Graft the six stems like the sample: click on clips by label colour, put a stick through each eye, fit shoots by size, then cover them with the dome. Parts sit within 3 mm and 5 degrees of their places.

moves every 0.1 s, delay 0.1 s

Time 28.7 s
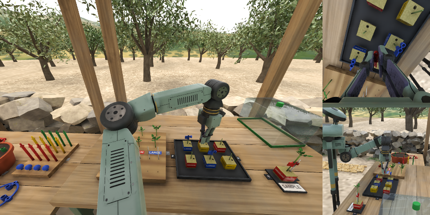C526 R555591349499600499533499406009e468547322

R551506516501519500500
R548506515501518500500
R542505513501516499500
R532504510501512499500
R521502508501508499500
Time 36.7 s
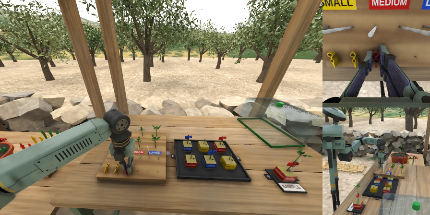C526 R462612326500600500600500495010e407560255

hold
hold
hold
hold
hold
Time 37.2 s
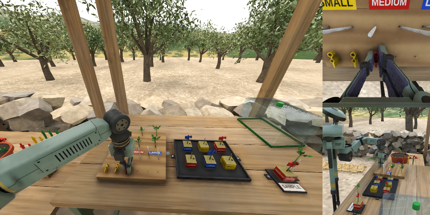C526 R462611326500600500600500495009e407560255

R500499500
R500491500
R501479500500502500500
R505466501500509500500e504490507
R512458502500518500500
R524461503500523500500
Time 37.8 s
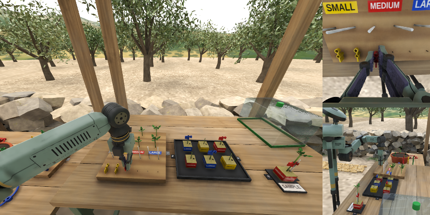C526 R463603326500600500599500489009e408557256

R537468505500525500500
R545479506499525500500
R550487507500526500500
R550493507500526500500
R552495507500526500500
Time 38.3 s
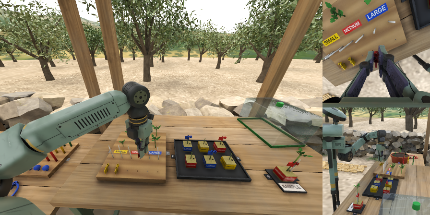C526 R483588329500600500584500446009e415550274

R551497506500526500500
R551497506500526499500
R550497507500525499500
R552497507500526499500
R551499507500525499500
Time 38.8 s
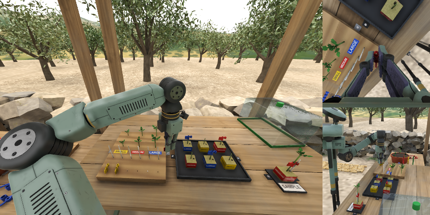C526 R511585333499600500548500412009e432547297

R550502507501525499500
R544511506501524500500
R534520504500521500500
R519521503500515499500
R508518502501510499500
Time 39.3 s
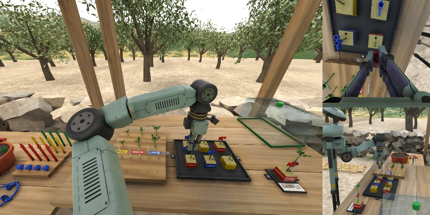C526 R535590336499600500505500400009e451549315

R502510500501505499500
R500503500500502500500
hold
hold
hold
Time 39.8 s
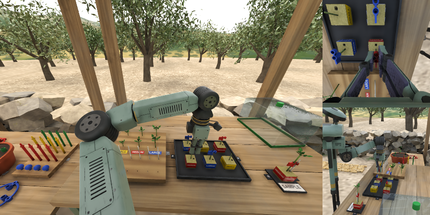C526 R538594336500600500495500400009e452552317

R500502500
R500504500
R500505501
R500505500
R500505500
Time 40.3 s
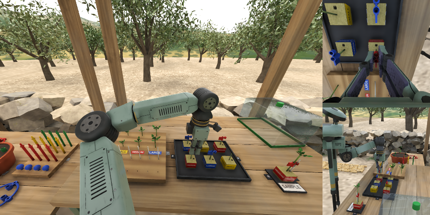C526 R538596336499600500495500400009e452552317

R500505500
R500505500
R500505500
R500507500
R500508500
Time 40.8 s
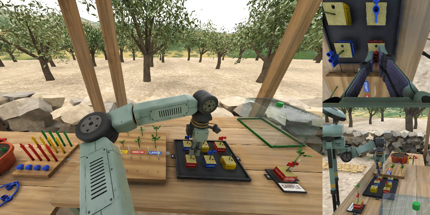C526 R538598336499600500495500400009e451553317

R500500500
hold
hold
hold
hold
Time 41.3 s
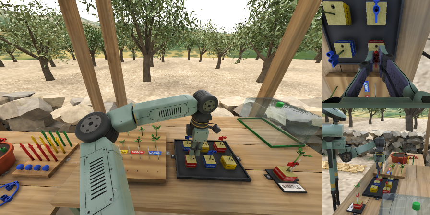C526 R538598336500600500495500400009e451553317

hold
R500501500500500500514
hold
R500500500
hold
hold
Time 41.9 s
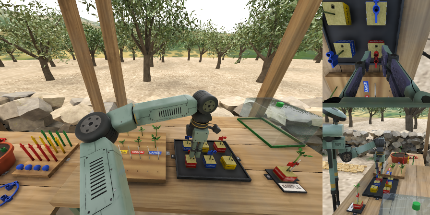C526 R538598336500600500495500400023e451553317

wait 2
R500491500
R499481500500499500500
R490473499500492499500
R478471497500484500500
R463479496500478500500
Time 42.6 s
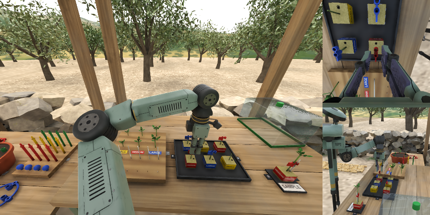C526 R536591336500600500500500400023e450550315

R452491494500476500500
R445500494499475500500
R446503494499476500500
R445504494500475500500
R447503494500475501500
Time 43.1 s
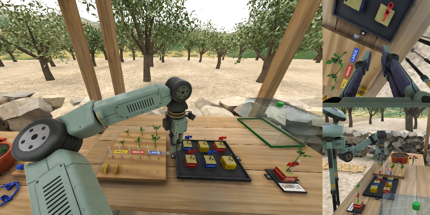C526 R511586333500600500543500410023e431548297

R446503494499475501500
R445503494499475500500
R445503494500475500500
R445503494500475501500
R446505494500476501500
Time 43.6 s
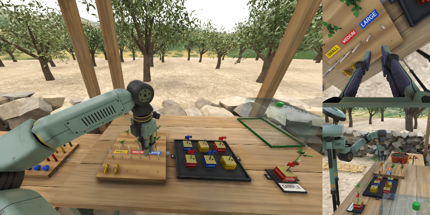C526 R481587330501600501580500439023e415551273

R447509494500476501500
R451518495499475500500e489513466
R459527496500476500500e491516472
R474530498500480501500
R487528498500485501500
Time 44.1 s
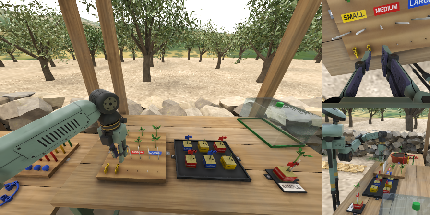C526 R454595327501600500598499481023e408557252

R497517499500492501500
R499506500
hold
hold
R501505500
